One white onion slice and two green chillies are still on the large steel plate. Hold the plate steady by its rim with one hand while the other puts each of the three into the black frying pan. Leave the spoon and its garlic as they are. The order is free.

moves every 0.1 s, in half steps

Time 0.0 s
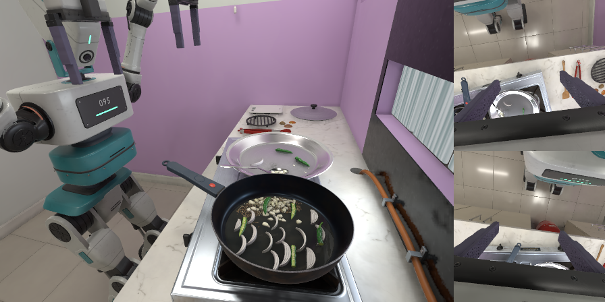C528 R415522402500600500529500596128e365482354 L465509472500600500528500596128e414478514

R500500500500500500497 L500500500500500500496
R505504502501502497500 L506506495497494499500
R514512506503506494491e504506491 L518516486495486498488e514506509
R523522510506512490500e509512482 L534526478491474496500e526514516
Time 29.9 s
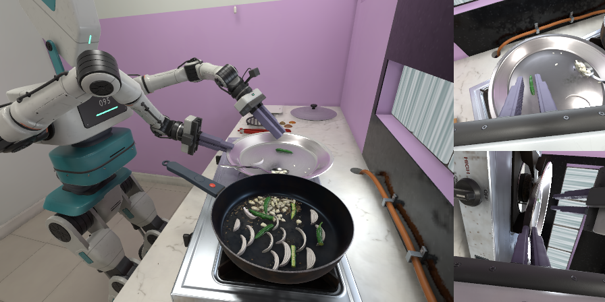C528 R498588423592527472526404492006e422518390 L539579427564569466452501412024e461535516

hold
hold
hold
hold
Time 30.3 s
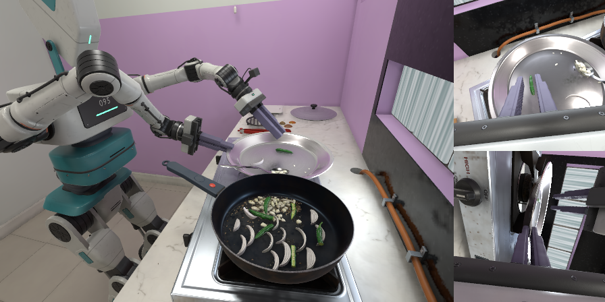C528 R498588423592527472526404492006e422518390 L539579427564569466452501412024e461535516

hold
hold
hold
hold
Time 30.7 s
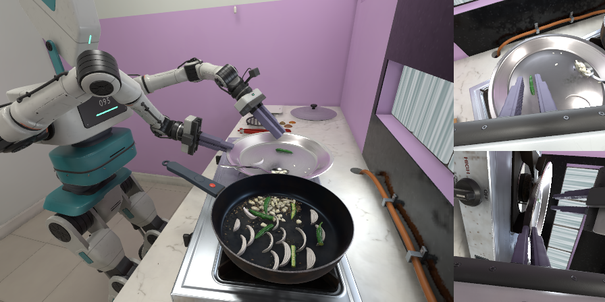C528 R498588423592527472526404492006e422518390 L539579427564569466452501412024e461535516

hold
hold
hold
hold
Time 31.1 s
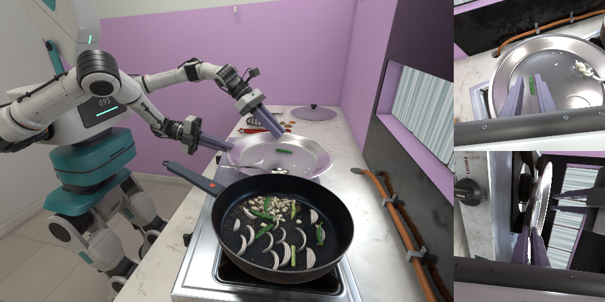C528 R498588423592527472526404492006e422518390 L539579427564569466452501412024e461535516

hold
hold
hold
hold
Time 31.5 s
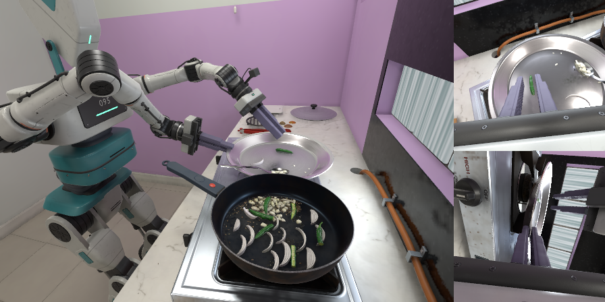C528 R498588423592527472526404492006e422518390 L539579427564569466452501412024e461535516

hold
hold
hold
hold
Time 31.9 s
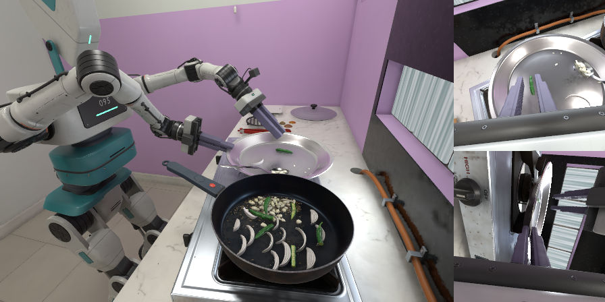C528 R498588423592527472526404492006e422518390 L539579427564569466452501412024e461535516

hold
hold
hold
L508520494497498499500
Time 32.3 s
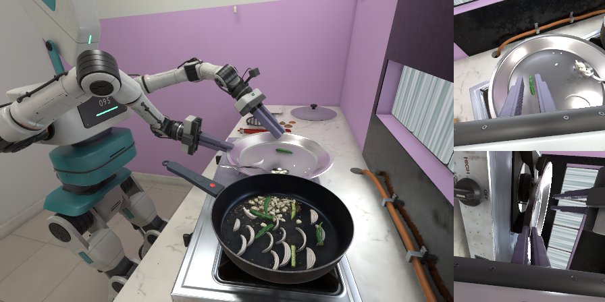C528 R498588423592527472526404492006e422518390 L539579427564569466452501412024e461535516

L517538489496498497500
L517544489498498496500
L512538492
L505532497499500498500e503512494
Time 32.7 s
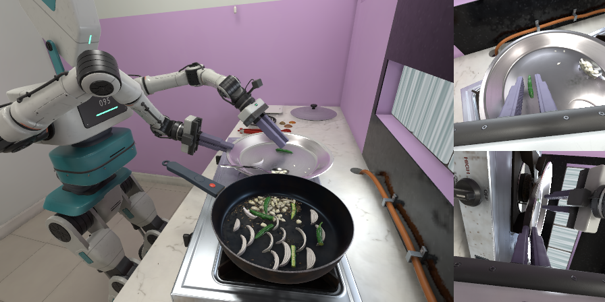C528 R498588423592527472526404492006e422518390 L542588424565568466454500411024e462540513

L503526501e502508499
L500516500e500504500
hold
hold
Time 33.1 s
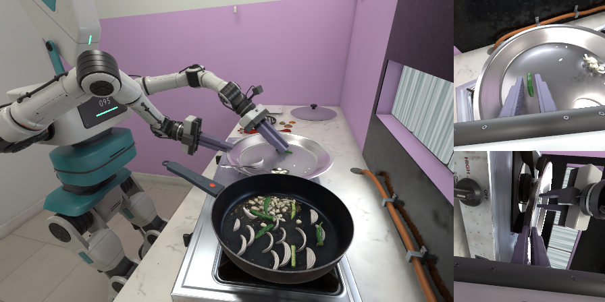C528 R498588423592527472526404492006e422518390 L543592424566567465454500411024e462541513

L498500501500500500497
hold
L500500500
hold
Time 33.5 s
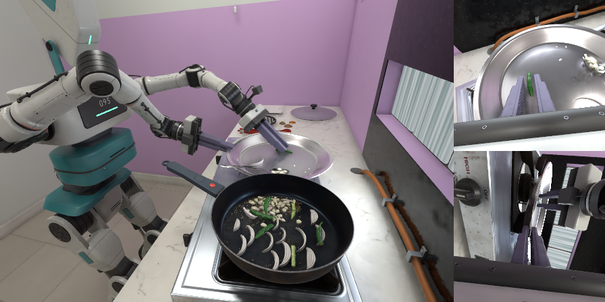C528 R498588423592527472526404492006e422518390 L543592424566567465454500411021e462541513

L500500500500500500497
hold
L500498500500500500497
hold
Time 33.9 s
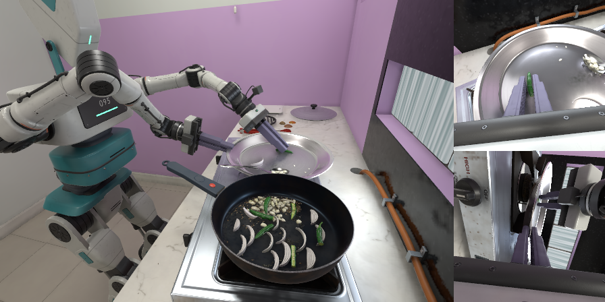C528 R498588423592527472526404492006e422518390 L543592424565567465454500411015e462541513

L500500500500500500497
hold
L500500500500500500497
hold
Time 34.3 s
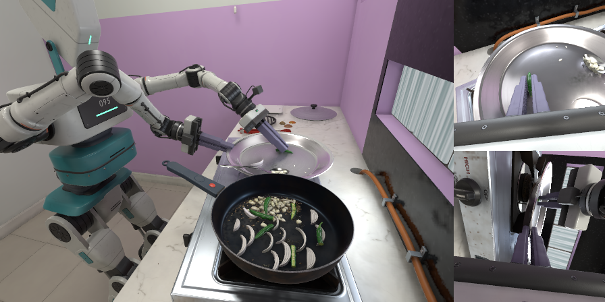C528 R498588423592527472526404492006e422518390 L543592424565567465454500411010e462541513

L498498501500500500497
hold
L500500500
hold
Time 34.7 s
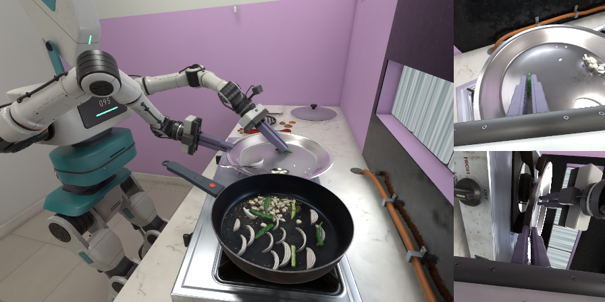C528 R498588423592527472526404492006e422518390 L543592424565567465454500411009e462541513

hold
hold
hold
hold
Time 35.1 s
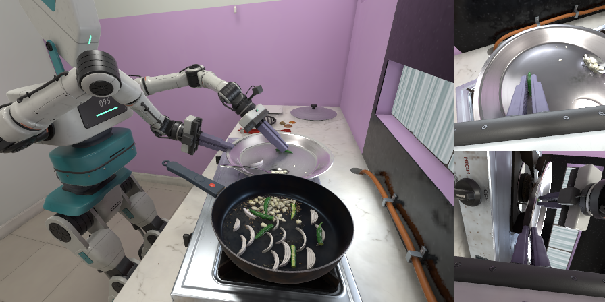C528 R498588423592527472526404492006e422518390 L543592424565567466454500411009e462541513

hold
L497478495
L494454489
L488440477499504498500
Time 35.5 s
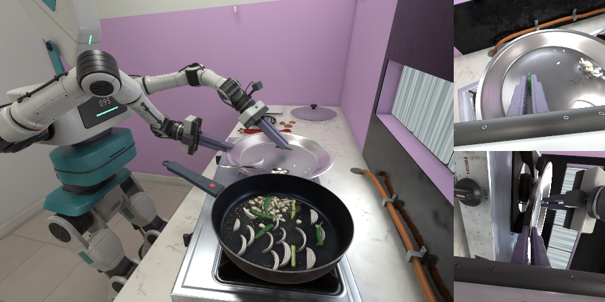C528 R498588423592527472526404492006e422518390 L542587423565567465454500411009e462539513

L482438462499508498500
L475442443498514496500
L470448432498520496500
L474462441498518496500
